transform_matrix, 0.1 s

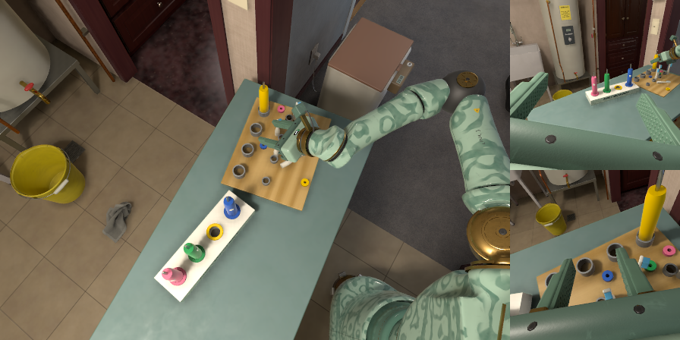R 516 -500 997, 72 -40 -57, -49 -87 -1, 51. L 427 233 1209, 60 -79 -7, -78 -57 -28, 110. Base. Camera 487 -94 1781, 7 -35 -93, -99 -11 -3
right matrix: 0.495 -0.493 0.715 0.516 -0.288 -0.870 -0.400 -0.500 0.820 -0.008 -0.573 0.997; gripper: 0.051
left matrix: -0.181 -0.776 0.604 0.427 -0.222 -0.566 -0.794 0.233 0.958 -0.278 -0.070 1.209; gripper: 0.110
base: 0.000 0.000 0.000

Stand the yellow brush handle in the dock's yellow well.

right matrix: 0.479 -0.540 0.692 0.514 -0.315 -0.841 -0.439 -0.556 0.819 -0.008 -0.573 0.998
left matrix: -0.181 -0.776 0.604 0.427 -0.222 -0.566 -0.794 0.233 0.958 -0.278 -0.070 1.208
